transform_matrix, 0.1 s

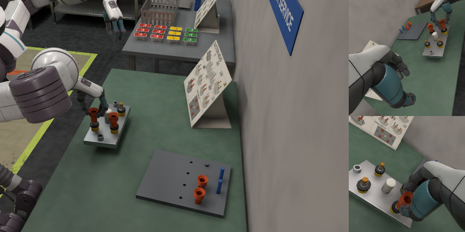R 481 130 162, 1 0 -100, 100 8 1, 24, tips 21 34 153, 34 77 155, 9 79 155. L 452 578 303, 0 0 -100, -71 71 0, 50, tips 21 -23 153, 30 -93 155, 6 -94 154. Base. Camera 888 -952 981, -6 81 -59, 99 12 6
right matrix: -0.082 0.997 0.008 0.481 0.997 0.082 0.002 0.130 0.001 0.008 -1.000 0.162; gripper: 0.024; thumb: 0.021 0.034 0.153; index: 0.034 0.077 0.155; middle: 0.009 0.079 0.155
left matrix: -0.708 -0.706 0.002 0.452 -0.706 0.708 0.002 0.578 -0.003 0.000 -1.000 0.303; gripper: 0.050; thumb: 0.021 -0.023 0.153; index: 0.030 -0.093 0.155; middle: 0.006 -0.094 0.154
base: 0.000 0.000 0.000

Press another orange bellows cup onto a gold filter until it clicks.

right matrix: -0.082 0.997 0.008 0.481 0.997 0.082 0.002 0.130 0.001 0.008 -1.000 0.155; gripper: 0.008; thumb: 0.024 0.062 0.144; index: 0.031 0.059 0.149; middle: 0.008 0.064 0.149
left gripper: 0.049
